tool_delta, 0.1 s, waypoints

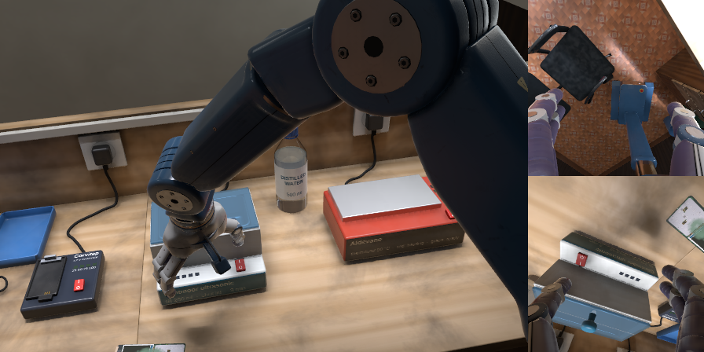R -126 522 547, -7 93 36, -82 16 -56, 114, tips 0 -66 146, 12 65 147, -12 64 147. L -369 333 78, 0 100 0, 59 0 81, 126, tips 0 75 145, 12 -74 147, -12 -74 147. Camera 623, -3 56 83, 100 6 0

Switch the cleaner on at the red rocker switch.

R514503529499502485499t500501500i500500500m500500500 L500501500500500500500
